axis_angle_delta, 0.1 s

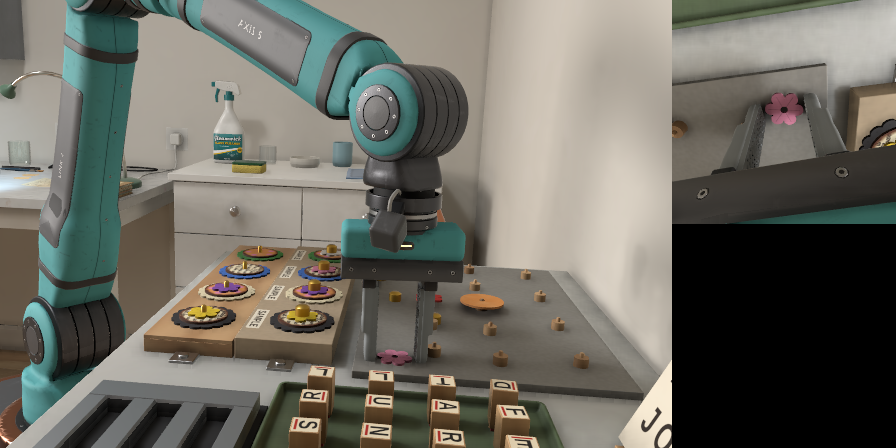R 697 -262 20, 0 0 -100, -94 -34 0, 37. Camera 847 -838 264, -34 92 -21, 93 36 3

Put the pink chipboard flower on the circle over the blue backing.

position: 0.0 -0.1 0.0; gripper: 2.5
